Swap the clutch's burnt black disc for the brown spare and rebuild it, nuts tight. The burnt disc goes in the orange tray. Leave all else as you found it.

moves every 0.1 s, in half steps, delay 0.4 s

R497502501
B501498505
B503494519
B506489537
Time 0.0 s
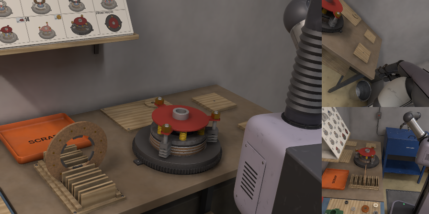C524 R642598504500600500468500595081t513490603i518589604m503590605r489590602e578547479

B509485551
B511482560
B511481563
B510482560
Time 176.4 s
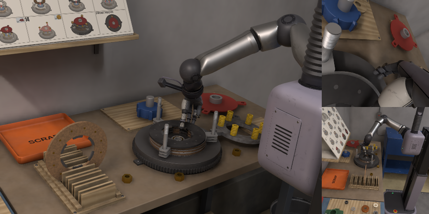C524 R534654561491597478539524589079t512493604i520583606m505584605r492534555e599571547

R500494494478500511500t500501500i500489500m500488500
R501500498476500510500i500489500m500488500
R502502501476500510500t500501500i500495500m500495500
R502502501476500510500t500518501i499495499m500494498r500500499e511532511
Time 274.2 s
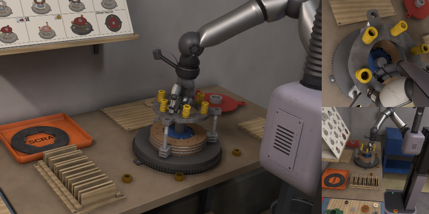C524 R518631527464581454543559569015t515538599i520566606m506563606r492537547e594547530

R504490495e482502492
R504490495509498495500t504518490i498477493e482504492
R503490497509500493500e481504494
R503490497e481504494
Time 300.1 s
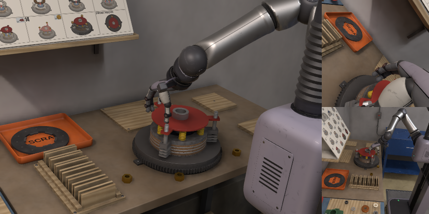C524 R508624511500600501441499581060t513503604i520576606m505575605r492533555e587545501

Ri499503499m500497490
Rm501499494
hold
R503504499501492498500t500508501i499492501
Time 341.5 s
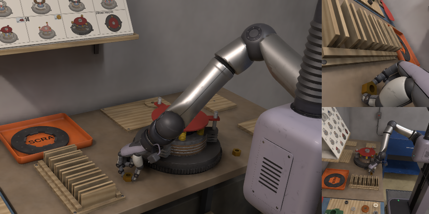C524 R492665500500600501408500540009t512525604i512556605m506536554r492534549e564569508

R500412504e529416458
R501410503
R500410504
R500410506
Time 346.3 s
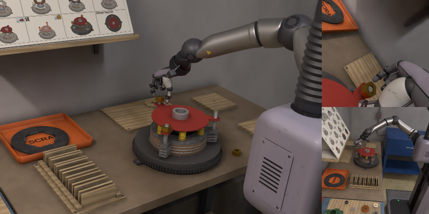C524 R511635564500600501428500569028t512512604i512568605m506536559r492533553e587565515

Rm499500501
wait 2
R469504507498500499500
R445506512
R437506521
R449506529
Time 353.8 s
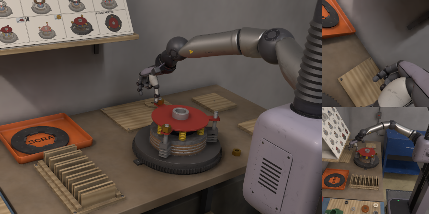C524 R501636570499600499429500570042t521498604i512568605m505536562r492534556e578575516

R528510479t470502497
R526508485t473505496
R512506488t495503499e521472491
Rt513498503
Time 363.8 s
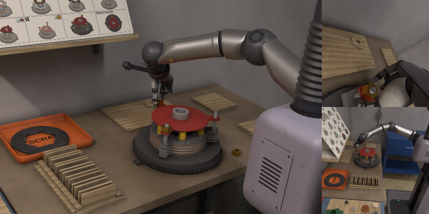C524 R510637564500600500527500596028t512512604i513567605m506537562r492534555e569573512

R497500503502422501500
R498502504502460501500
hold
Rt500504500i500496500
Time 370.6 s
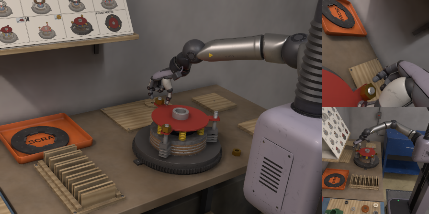C524 R510637564500600500417500556027t512512604i512567605m505536562r492534555e593578520

Rt500504500
Rt500504500i500495500
Rt500504500i500495500
Rt500504500i500495500
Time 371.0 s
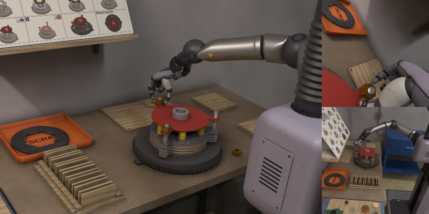C524 R510637564500600500417500556019t512517604i512561605m505536562r492534555e593578520

Rt500499500i500495500
Ri500495500
Rt501511497i501491497
Rt503527491i505477490m500500498r500500498
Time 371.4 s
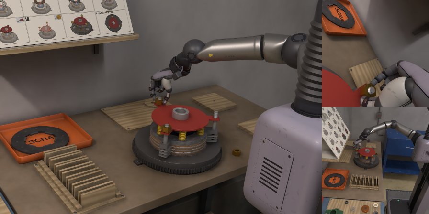C524 R510637564500600500417500556013t512521605i513556605m505536562r492534555e593578520

Rt505539482i507466480m500500497
Rt505539480i508465478r500500497
R497502501t505539480i508464478m500500497
Rr500500498
Rm500500497r500500498
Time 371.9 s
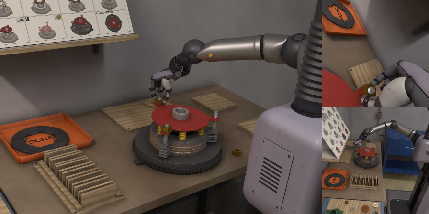C524 R510637564500600500417500556009t513523604i513552605m505536560r492534553e593578520

Rr500500498
hold
Rm500500498r500500498
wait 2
R496502500m500501498r500501499
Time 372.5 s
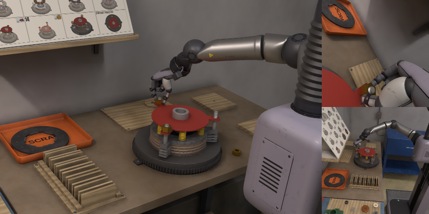C524 R510637564500600500417500556009t513523604i513553605m505536555r492534549e594578520

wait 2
R496502500498536499500
R496502498498572499500r500501499e478454486
R496502498500598500500
R496502500502606501500
R499502502502608501500t513537481
R499502502500604500500
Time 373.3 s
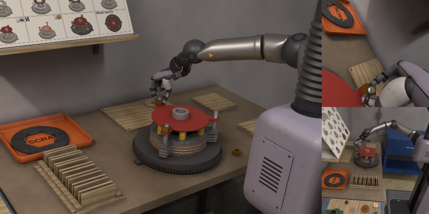C524 R510637564500600499424500564009t511523604i513553605m505537553r492535548e592575519

R502502501501574498500t520536481
R503502499501540498500t522537480i505467478
hold
Rt525537480i505467479
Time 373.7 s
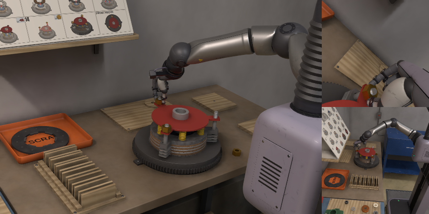C524 R509637564499600500475500597006t500526602i515551605m505537553r492536547e580570515

hold
Rt520530488i502471484
Rt508511498i500490496
Rt499499500i500501500
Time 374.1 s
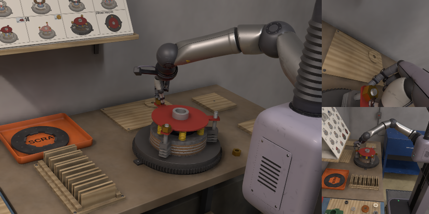C524 R509637564499600501498499600005t499526602i516550605m505537553r492536547e576570514

Rt500498500i500502500
R502502501t500496500i500502500
Rt500495500i500502500
R501504503t506488501i499511499m500499504r500499504
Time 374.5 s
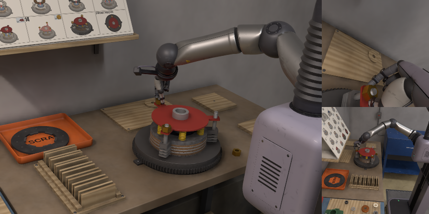C524 R509637564499600501499499600006t499526602i516552605m505537553r492536547e576570514

Rt510489502i498515499m500499506
Rt511492502i496513499m500499506r500499505
Ri497503500m500500505r500499505
Rt504499501i498498501m500500504
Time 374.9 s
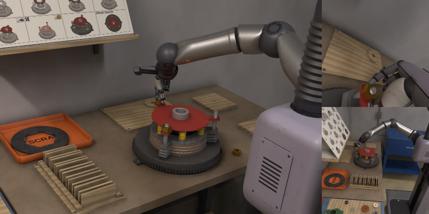C524 R509637564500600500499500600013t499521602i517557606m505537553r492536547e576570514

Rt502500500
Rt502501500i500498500r500500501
hold
Rt501500500
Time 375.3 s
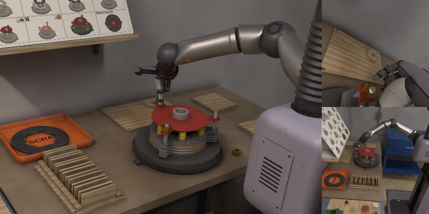C524 R510637564500600500499500600029t510512604i513569605m505536560r492534554e576570514

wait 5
R499480502
R502458501
R519444495t501509499i501491499m500500499
R545448486t500502500i500498500m500501500
R576466478500496500500t501512498i501488498m500500499r500500499
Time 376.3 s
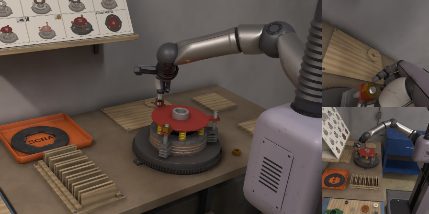C524 R510637564500600500499500600027t513512604i513567605m505536562r492534555e576570514

R603484467t499497501i499503501m500500501r500500501
R617498460498494499500r500500501
R622500458498494499500i499506501
R622502458499494497500t500498500
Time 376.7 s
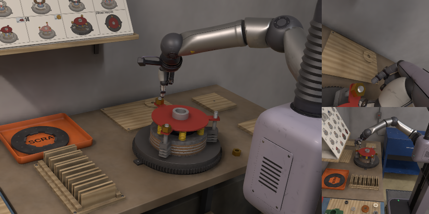C524 R515627562500600501499499600020t513516604i513562605m505537562r492534555e585563513

R622502458499494497500
R623504456499494497500e652536468
R622506458498494499500
R617524460
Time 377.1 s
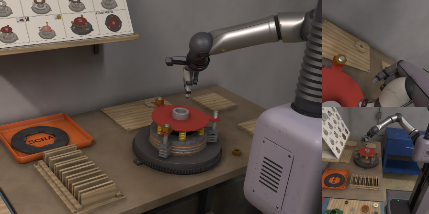C524 R538626555500600501495499600024t512514605i513564606m505536562r492534556e608559512

R604548463498496499500e634632459
R574584473499496497500
R545610486
R519626495
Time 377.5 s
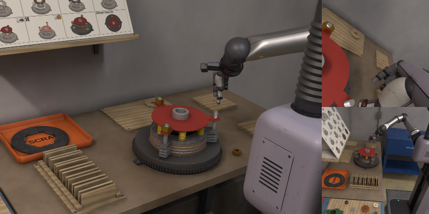C524 R557626548500600501492499600024t512514605i513564606m505536562r492534556e634568506

R507628499
R502612501
R500588500
R497554501
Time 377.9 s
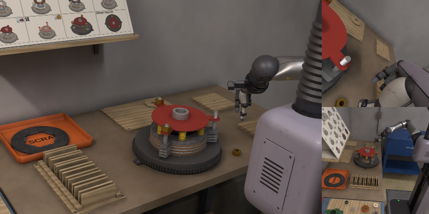C524 R570640544500600500490500599024t512514605i513564606m505536562r492534556e645584503

hold
hold
hold
hold
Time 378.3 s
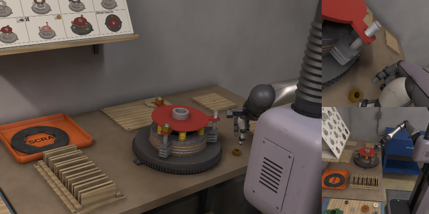C524 R571658543500600500490500599024t512514605i513564606m505536562r492534556e640584507

R498520504
R498536504
R498546504500502500500
R497544503
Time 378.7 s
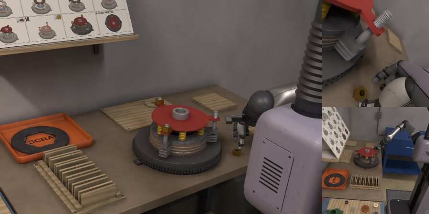C524 R571659543500600500490500599024t512514605i513564606m505536562r492534556e640584507

R497530501
hold
hold
Rt500505500i500495500
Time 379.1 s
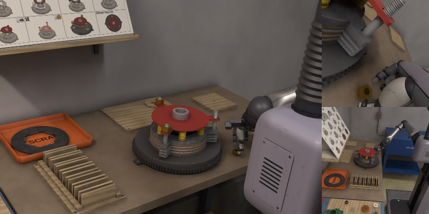C524 R572665544500600500491500600024t512514605i513564606m505536562r492534556e637583509

Rt500506500i500494500
Ri500494500
Rt500505500i500494500
Rt500504500i500494500
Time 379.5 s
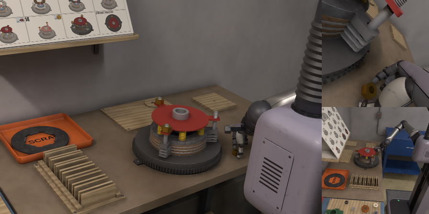C524 R572667543500600500491500600022t513515605i513563606m505536562r492534556e636584510

Rt500505500i500493500
Rt500501499i500497499
Rt500506498i501492497m500500499r500500499
Rt501512497i502488496m500500497r500500497
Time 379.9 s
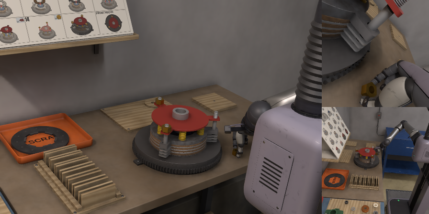C524 R572667544500600500491500600013t513521605i513556606m505536562r492534556e636584510

Rt501516496i502486496
Rm500500497r500500498
Rm500500497r500500498
Rr500500498
Rt502514496m500500497r500500498
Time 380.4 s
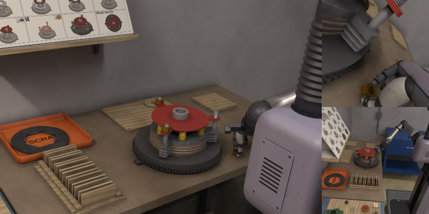C524 R572667543500600500491500600011t512522604i513554605m505537561r492534554e636584510

hold
Rm500500497r500500498
hold
R496490500
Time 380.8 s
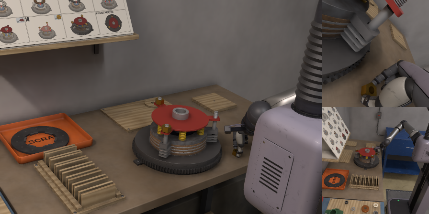C524 R572667543500600500491500600010t512523604i513554605m505537557r492534551e636584510

R496476500t501514496i502486495m500501498r500501498
R496462500
R496454500
R495440502
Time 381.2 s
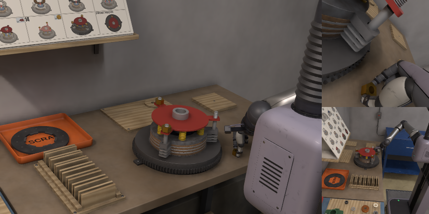C524 R572666543500600500491500600010t513523604i513554605m505537554r492534549e637584509

R493428501r500501499
R493420501
R491418501
R491416501
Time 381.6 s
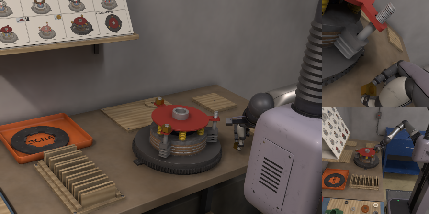C524 R572658543500600500491500600011t513523604i513554605m505538552r492535548e641583506

R491416501e517514485
R488416502e510506491
R482418501e498494499
R462432503e480464511
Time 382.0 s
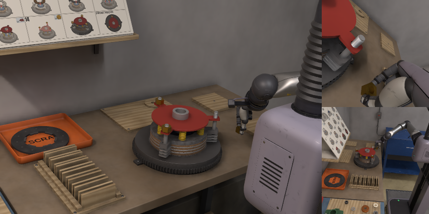C524 R571643544500600500491500600011t513523604i513554605m505538552r492536547e645584503

R439450505
R423470509500498500500
R416488508
R426506506500498500500
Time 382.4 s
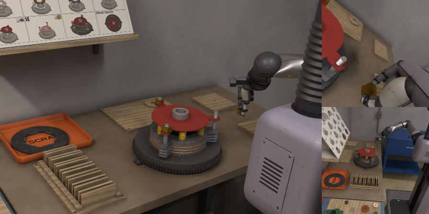C524 R569629544500600500491500600011t513523604i513554605m505538552r492536547e644582503

R441516506e449460513
R464528504
R481532503
R493526501
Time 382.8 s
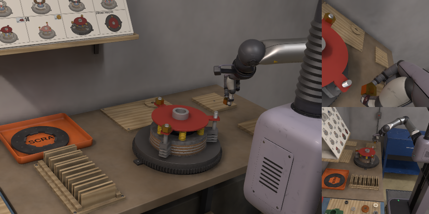C524 R556625545500600500490500600011t513523604i513554605m505538552r492536547e631569508

hold
R497506501
hold
hold
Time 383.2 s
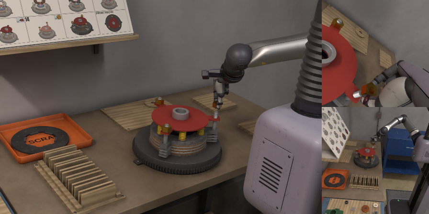C524 R552630545500600500490500599011t513523604i513554605m505538552r492536547e626567510

R497514501
R497524501
R497532501
R497530501
R497520501
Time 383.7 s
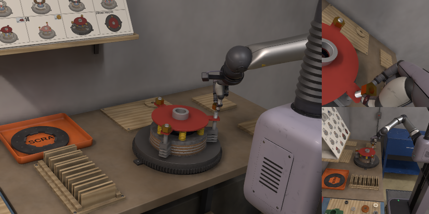C524 R552630545500600500490500599011t513523604i513554605m505538552r492536547e626567510

R498512499t500511497i502490497
Rt500504499i501496499
Rt500499500i500501500
R497502501t500498500i500502500
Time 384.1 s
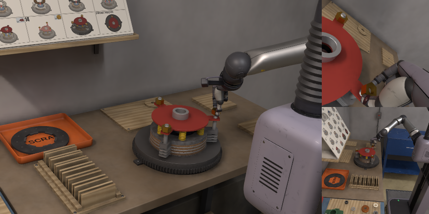C524 R552635545500600500490500599011t513523604i513554605m505538552r492536547e625568511

Rt500497500i500503500
Rt500496500i500503500
Rt500489500i500511500m500499504r500499504
Rt500491500m500500505r500498505
Rm500500506r500498506
Rm500500505r500499505
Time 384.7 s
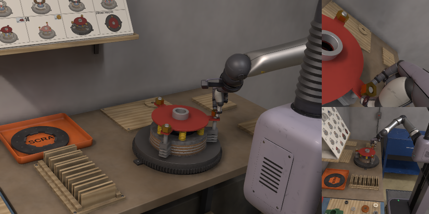C524 R552635545500600500490500599015t513520604i513558605m505538552r492536547e625568511

Rm500500504
Rm500500503
Rr500500501
hold
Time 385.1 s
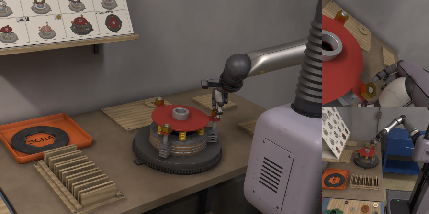C524 R552635545500600500490500599029t513511604i513568605m505537558r492534553e625568511

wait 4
R479502519
R463502537498500499500
R462502549
R477504551
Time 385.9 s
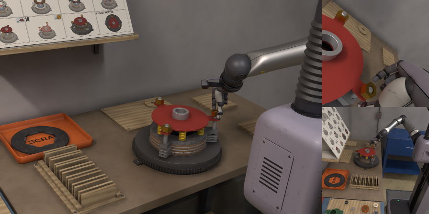C524 R552635545500600500490500599030t513510604i513568605m505537562r492534555e625568511

R503504545
R526504537t499503500
R539504516t497503500
R543504496t495501500
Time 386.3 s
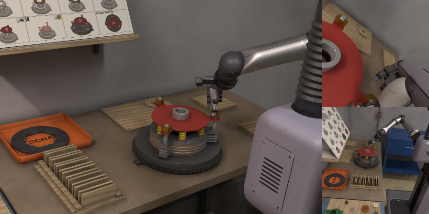C524 R548635551501600499490501599031t513509604i513568605m505537562r492534555e618567513

R533506473t493498500
R517506459t493494500
R493506456t496491500
R470504464t500490501
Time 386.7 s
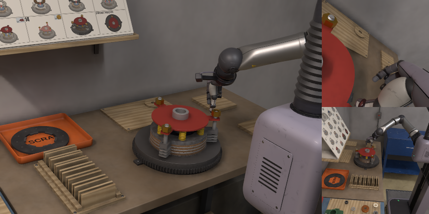C524 R551635556500600499490501600025t517515604i513568605m505537562r492534555e623568512

R455504483
R453504504t504497500
R465502527
R481504540t504502500
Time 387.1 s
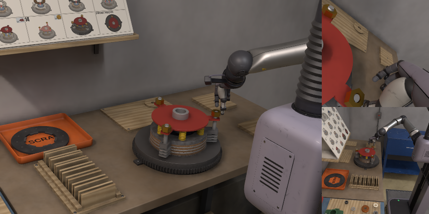C524 R554635550500600499490501599028t508512604i513568605m505537562r492534555e625568511

R506504544t503505500
R525504534t501506500
R539504516t498507500
R542504498t494506500e558522485
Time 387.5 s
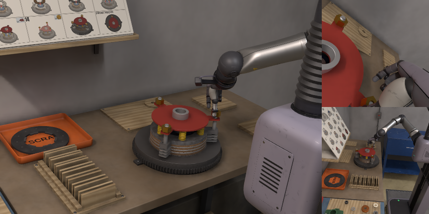C524 R547635551500600499490501599036t512504604i513568605m505537562r492534555e618566513

R534506475t492501500e556520485
R519506460t491496500
R493506456t494492500
R471504462t498490501
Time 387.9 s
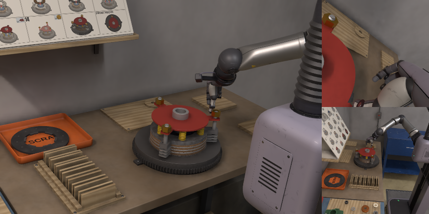C524 R551635556500600499490501600026t520514604i513568605m505537562r492534555e623568512

R456504481t501491501
R452504501t505493501
R461504525t507498500
R477504540t508502500
